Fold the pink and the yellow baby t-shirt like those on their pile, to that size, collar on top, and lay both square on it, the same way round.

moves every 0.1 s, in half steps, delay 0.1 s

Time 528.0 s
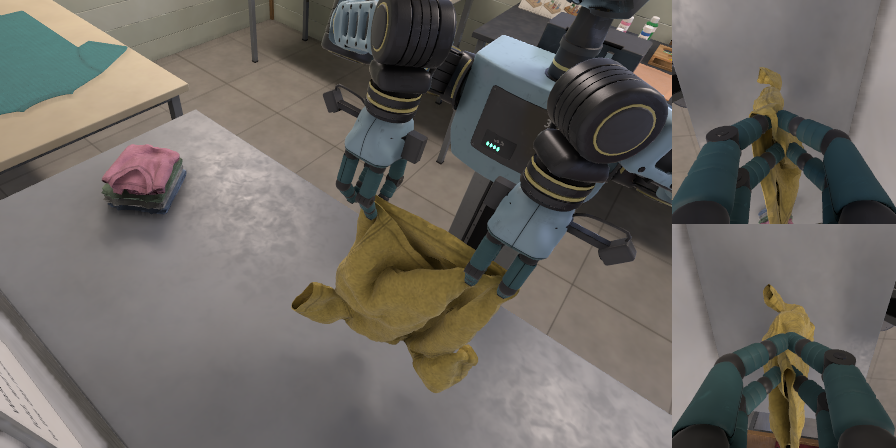C548 R520597354492599489562514577000t519499629i519506633m481505633r481493631e515572430 L556597325491599489438486423000t519498628i519489633m481496631r481509630e631572336

R480506476495500506500 L482506478495500503500
R472508467492500507500 L472508467492502507500
R464510455491500508500 L464510455491502508500
R455512448487500510500 L458512448488500508500
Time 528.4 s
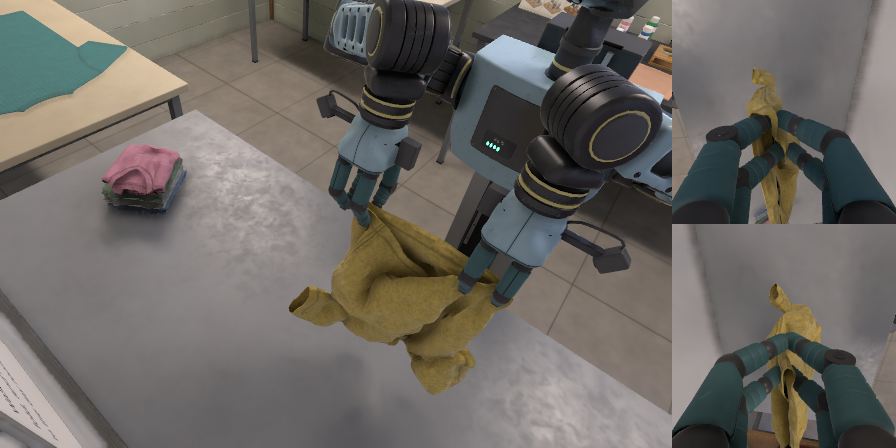C548 R516597351489599487562517577000t519499629i519506633m481505633r481493631e516573429 L553597321489599487438483423000t519498628i519489633m481496631r481508630e630572337

R453514444487500510500 L453514444487500510500
R451516442486500511500 L451516442486500511500t500467470
R454516445487500513500 L454516445486500511500
R458516450487500513500 L458516450486500511500m500546443r500453448
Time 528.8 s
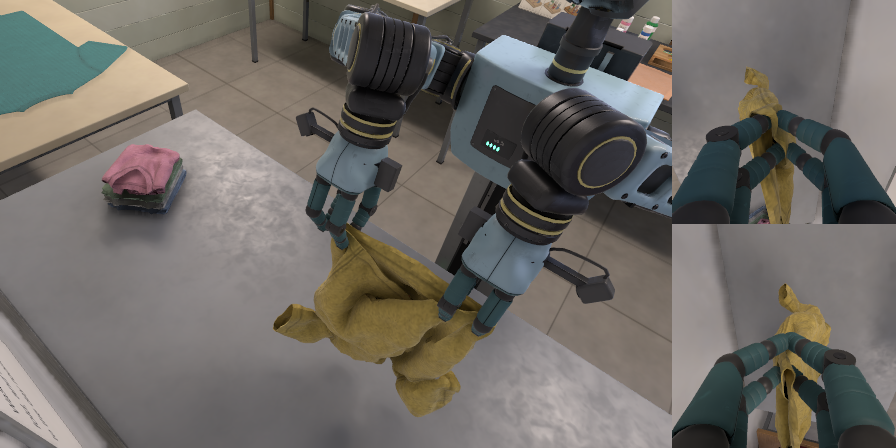C548 R509599342485597481561524575000t519499629i519506633m481505633r481493631e519574424 L546599312485597481439476425000t519498628i519489633m481497631r481507630e625573339

R461516456487500513500r500549443 L463518457487500510500
R466516459487500510500 L467518461487500510500
R468518464487500510500 L468518464487500510500
R469520465487500510500 L471518463487500510500
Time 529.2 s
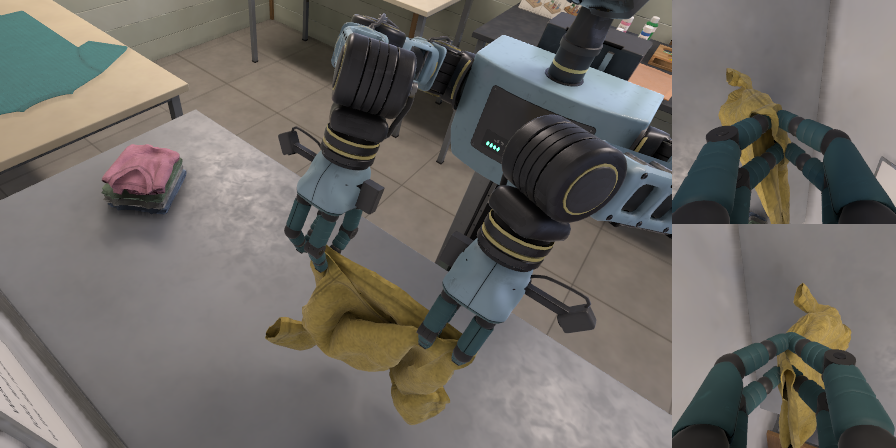C548 R503602334480595475560532573000t519499629i519506633m481505633r481493631e522576420 L540602305480595475440468427000t519498628i519489633m481496631r481507630e620575341

R471520466488500511500 L472520465487500510500
R474520469488500511500 L472522467487500510500
R476522470488500511500 L476522470488500511500
R477524471490500510500 L476524473490500510500
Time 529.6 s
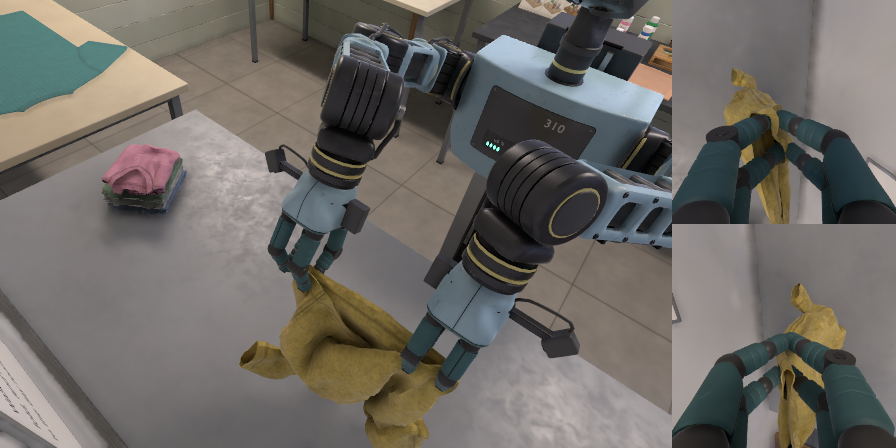C548 R499604329475592469558540571000t519499629i519506633m481505633r481493631e523578418 L535605299476592469442461429000t519498628i519489633m481497631r481507630e617577342

R479524475491500508500 L482524475491500508500
R484524479492500507500 L484526479491502508500i500553438
R487526484493500505500 L487526484
R492526491495500503500 L492526491
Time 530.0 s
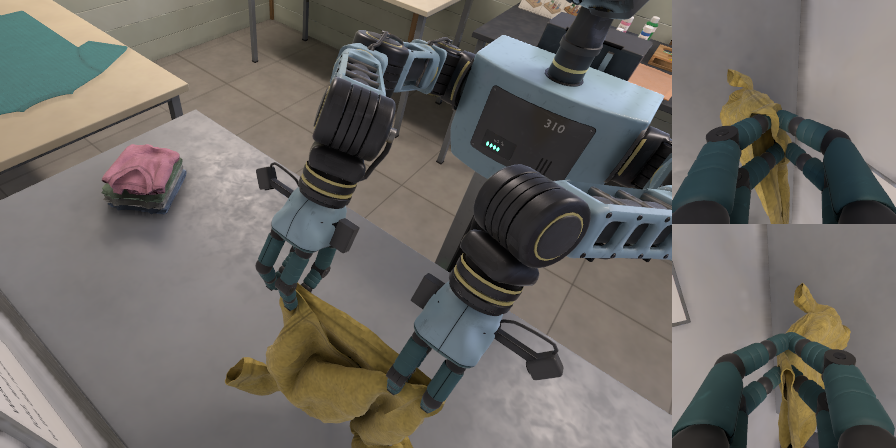C548 R495608324471589465556545569000t519499629i519506633m481505633r481493631e524580416 L532608295472589465443455431000t519498628i519489633m481496631r481507630e616579341

R498528499 L498528499497500503500
R505528507 L505528507
R513530516 L514530514
R520530524 L521530522
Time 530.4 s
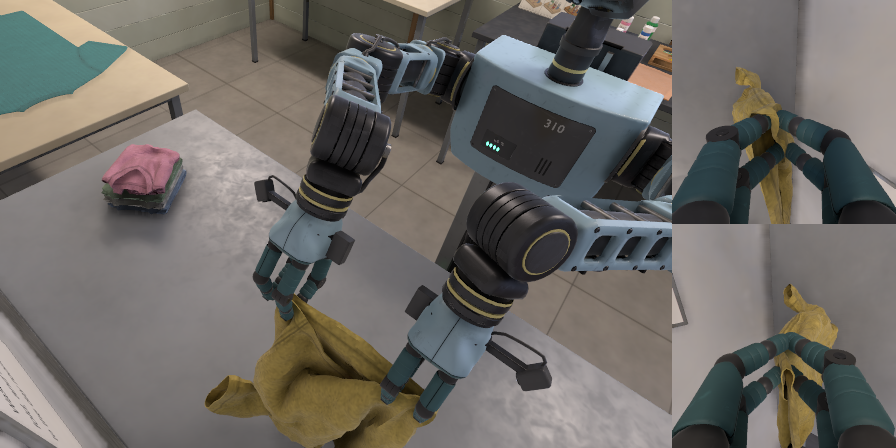C548 R495612324470588464556547569000t519499629i519506633m481505633r481493631e522582417 L531612294471588464444453432000t519498628i519489633m481496631r481507630e617581340

R524532530 L526532529
R528534535 L529534534
R531536538 L531536538
R531538541 L533538539
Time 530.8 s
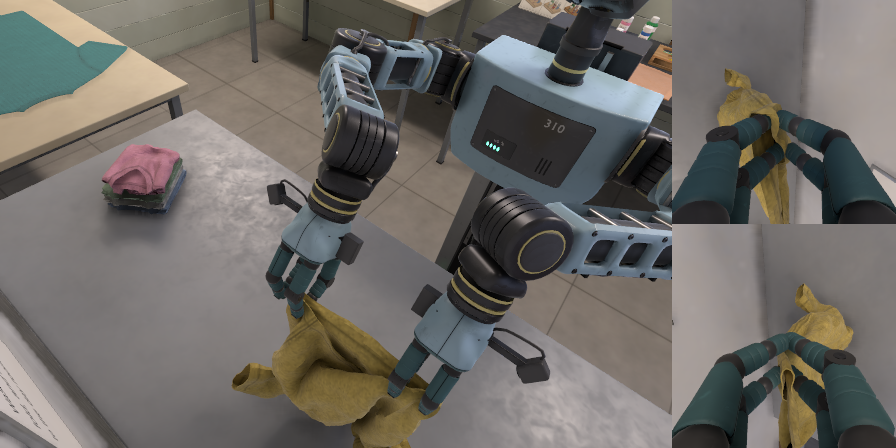C548 R498617328470588463556547568000t519499629i519506633m481505633r481493631e516583422 L535617298470588463444453432000t519498628i519489633m481496631r481507630e624582335

R533540542 L533540539
R533544542 L534544541e541500482
R534548541 L536548542e539500483
R536550542 L537550543e539504483
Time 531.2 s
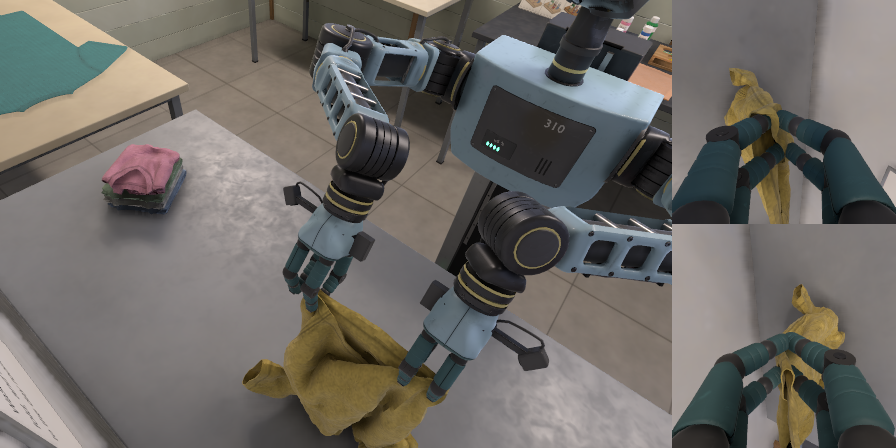C548 R503623334470588463556547568000t519499629i519506633m481505633r481493631e510584429 L539623304470588463444453432000t519498628i519489633m481496631r481507630e631583332

R539552544 L539552544
R539554547 L540556546
R539558547 L539558547
R538558549500500500500 L539558547
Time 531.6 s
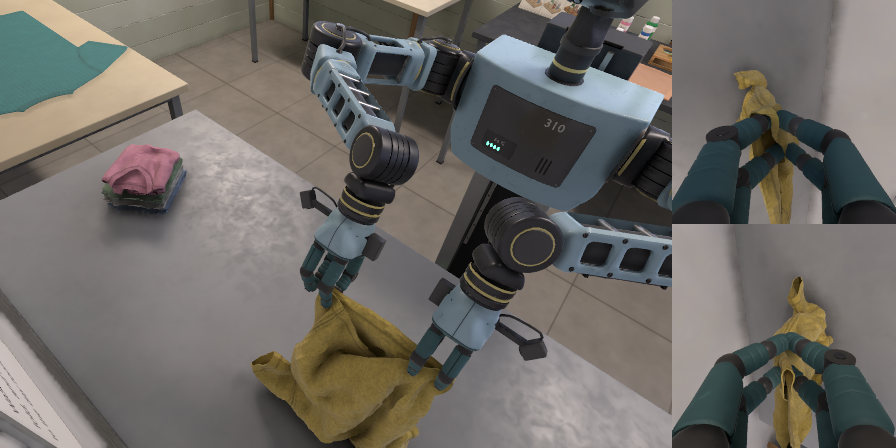C548 R508631340470588463556547568000t519499629i519506633m481505633r481493631e506586434 L545631311470588463444453432000t519498628i519489633m481496631r481507630e637584329

R539558547 L539556547
R537556546 L539556544
R537554546 L539556547
R537556546e489512520 L540556546
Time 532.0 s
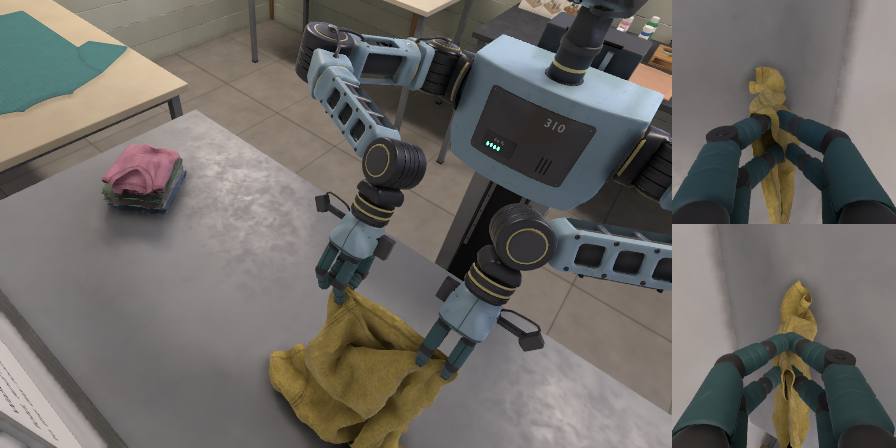C548 R513639347470588463555548568000t519499629i519506633m481505633r481493631e503588438 L550639318470588463444453432000t519498628i519489633m481496631r481507630e642586327

R541560548e489512520 L541558548
R542562550e490512518 L542560550
R542562550 L542562550
R542562550 L542562550
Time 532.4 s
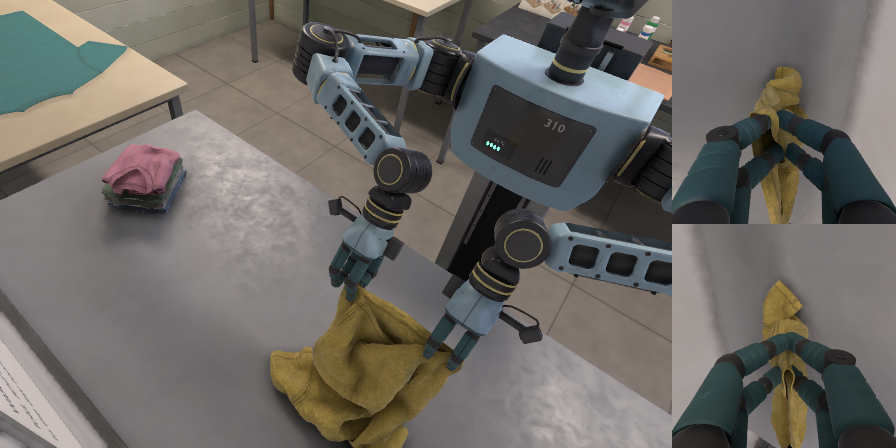C548 R519648354470588463555548568000t519499629i519506633m481505633r481493631e501590442 L556648325470588463444453432000t519498628i519489633m481496631r481507630e645589326

R541560548 L541560548
R539556547 L539556547
R536550542 L536552542e504512498
R529544537 L529544537
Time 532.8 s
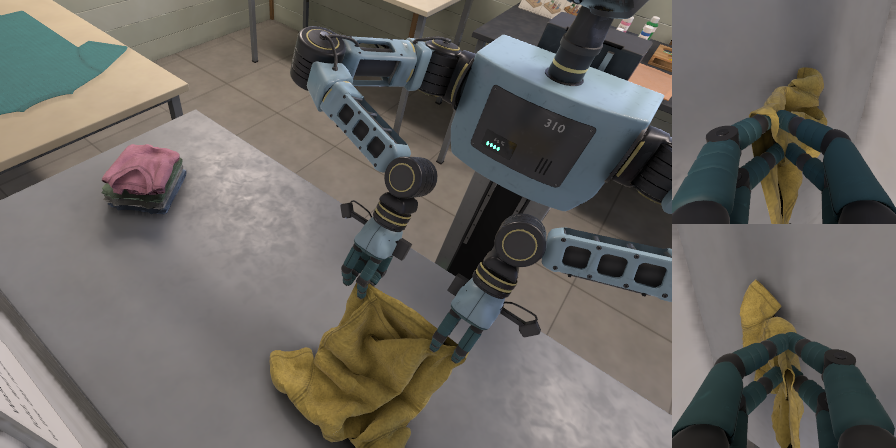C548 R525657361470588463555548568000t519499629i519506633m481505633r481493631e500593444 L562657332470588463444453432000t519498628i519489633m481496631r481507630e648592325

R523534529 L523534529
R516526521 L516526521
R510516513 L513516513
hold
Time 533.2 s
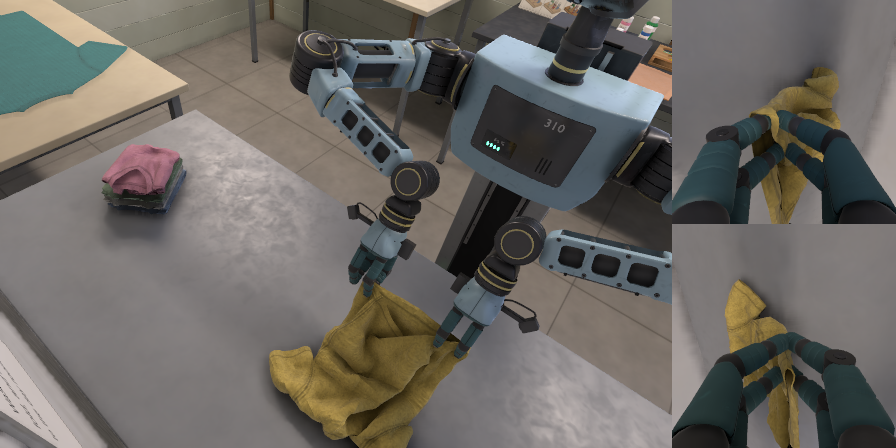C548 R528662365470588463556547568000t519499629i519506633m481505633r481493631e500596445 L565662336470588464444453432000t519498628i519489633m481496631r481507630e648593325

hold
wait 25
R503504505 L502504504
R508508509 L507510508
R513516516 L511516514
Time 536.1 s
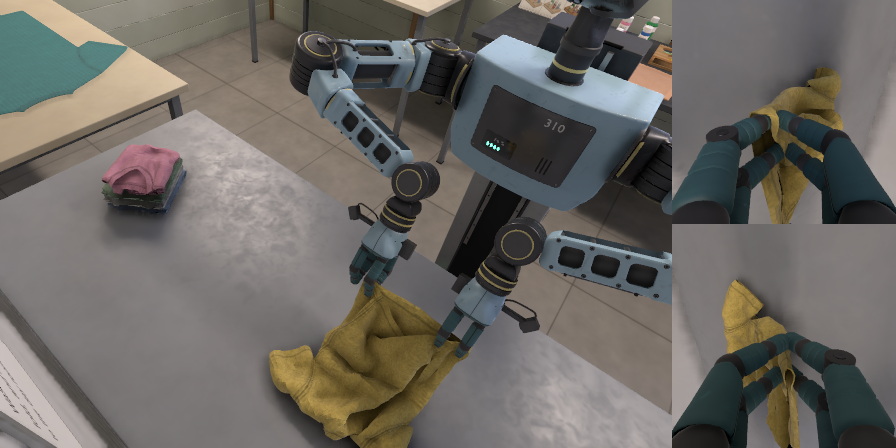C548 R529662366470588463556547568000t519499629i519506633m481505633r481493631e499596445 L566662336470588464444453432000t519498628i519489633m481496631r481507630e648594325

R519524521 L516524521
R524532527 L521532528
R528538533 L526538534
R531542538e498512499 L531542538
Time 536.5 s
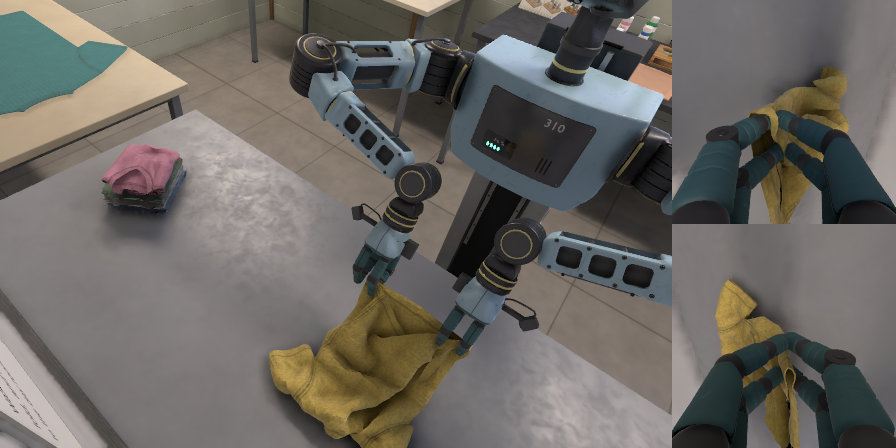C548 R531665368470588463556547568000t519499629i519506633m481505633r481493631e499598445 L568665339470588463444453432000t519498628i519489633m481496631r481507630e648595324

R534544541 L534544541
R537546543 L534546543
R537546543 L534548543
R536544542 L534544541
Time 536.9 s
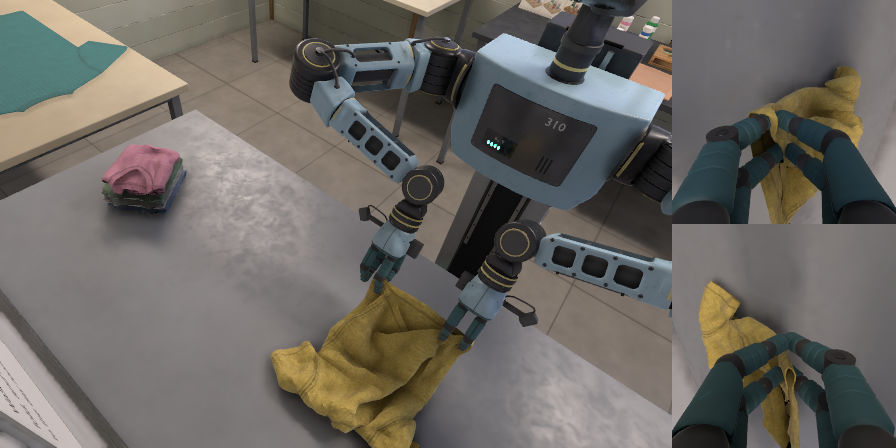C548 R535672374470588463555548568000t519499629i519506633m481505633r481493631e499600444 L572672345470588463444453432000t519498628i519489633m481496631r481507630e648598324

R533540539 L531540538
R529536537501500498500 L531536535
R528534535 L528534533e487514503
R528532533e502516494 L528532533e487518500
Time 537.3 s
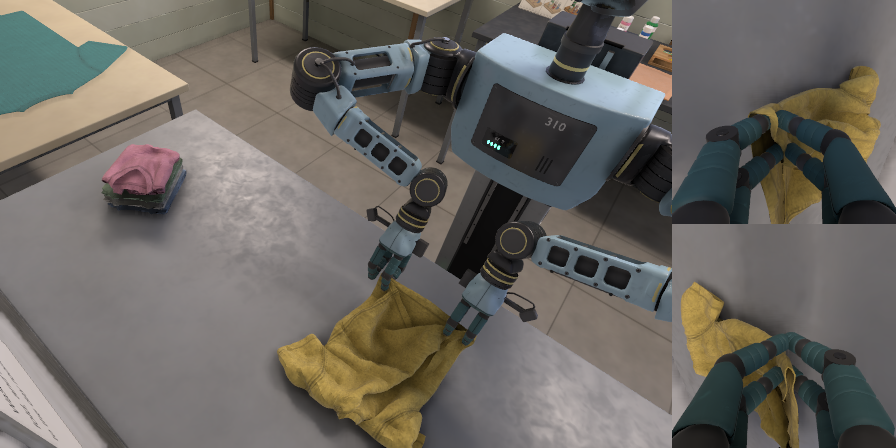C548 R540678380470588463555547568000t519499629i519506633m481505633r481493631e499604443 L577678350470588463444453432000t519498628i519489633m481496631r481507630e647602324

R528530533 L528530533e490518502
R526528531501498498500 L526528531501500498500e492516501
R524526530 L526526531
R523524529 L523524529
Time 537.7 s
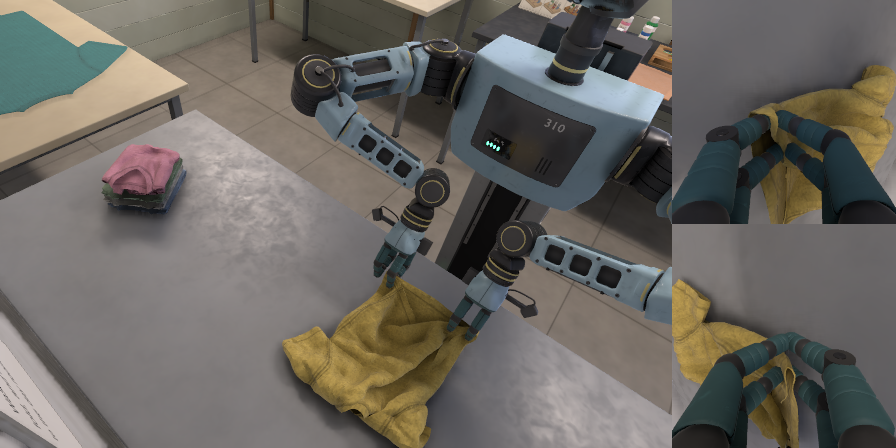C548 R544682385471588464556547569000t519499629i519506633m481505633r481493631e500607442 L581682355470588464444453432000t519498628i519489633m481496631r481507630e645605324

R521522528501500498500 L523522529501500498500
R523518526 L521520525
R521518525 L521518525501500498500
R521514525501500498500 L520514524
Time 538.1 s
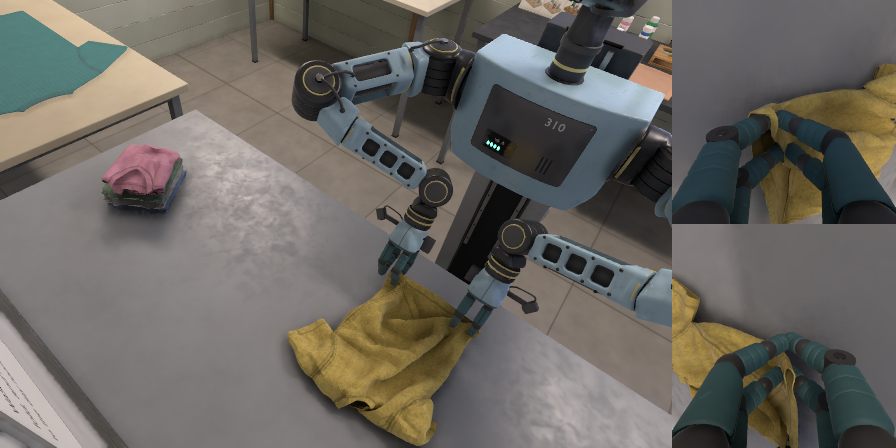C548 R547686389472589464556546569000t519499629i519506633m481505633r481493631e500609442 L584686359471589464444454431000t519498628i519489633m481496631r481507630e644607325

R520514524 L520514524501500498500
R518512522504500498500 L518512522
R518512519 L518512519501500498500
R513508516 L513508516
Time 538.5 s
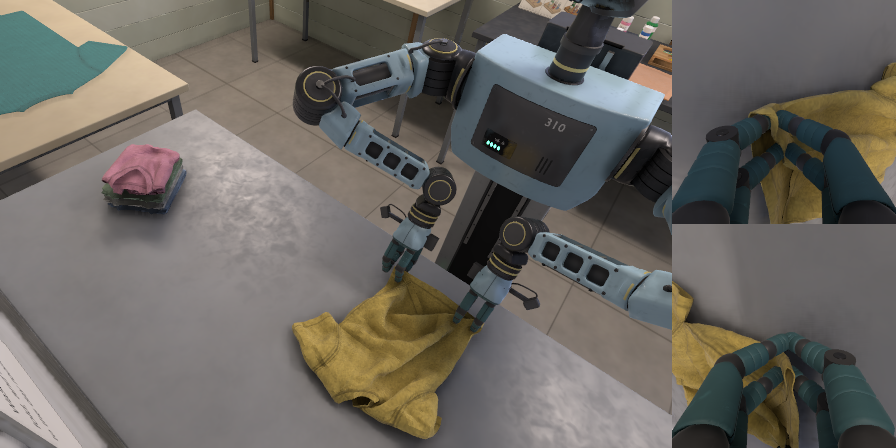C548 R550688392472589465556545570000t519499629i519506633m481505633r481493631e501611441 L587688363472589465444455431000t519498628i519489633m481496631r481507630e643610325

R510506513 L511508512
hold
R503504505
hold
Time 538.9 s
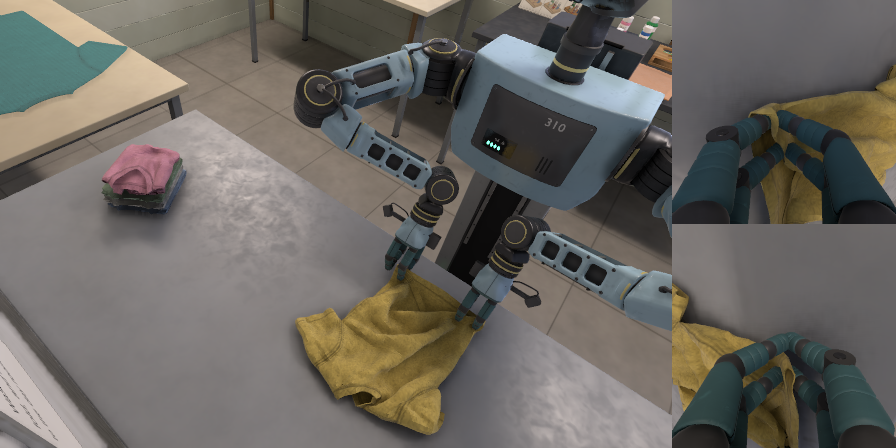C548 R552688395472590466556544570000t519499629i519506633m481505633r481493631e501613441 L588689365472590465443456431000t519498628i519489633m481496631r481507630e642611325

hold
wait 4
R502498501505500494500i500449437m500449437 L502496504507500495500i500553439
R502496501512500489500t500529476i500452449m500453449r500545455 L502494504513498490500t500473478i500549451m500542455r500458459
R502492501517500485500t500506493i500474479m500474479r500522484 L502490504520498485500t500496495i500527481m500520484r500480486
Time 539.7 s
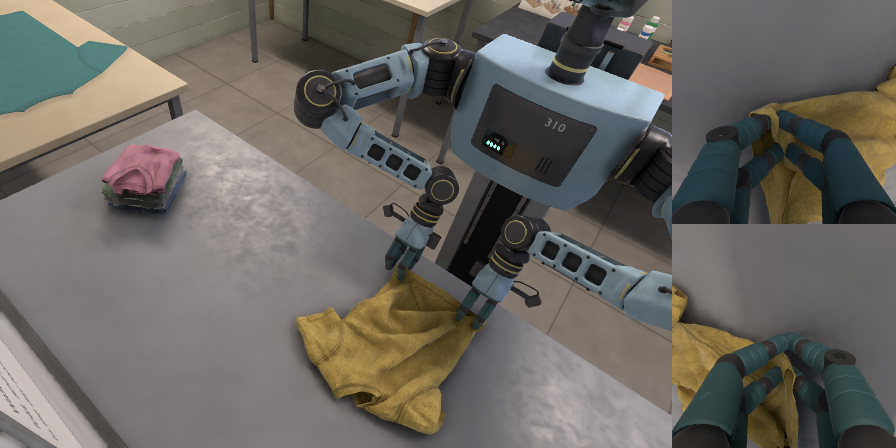C548 R552689395473590466556543570000t519499629i519506633m481505633r481493631e501613441 L588689365473590466443456430000t519498628i519489633m481496631r481507630e643611325

R502492501518500484500t500482501i500510497m500510497r500490499 L503490503520498485500t500521503i500494497m500487499r500510500
R502492501t500477502i500520499m500521499r500480501 L503492503516500490500t500528503i500484498m500478500r500519501e513480497
R502496501i500521501m500523499r500477502e499486502 Lt500529503i500481499m500476501r500522502
Rm500517500r500484501e498488499 Lt500515501i500486500m500483501r500515502
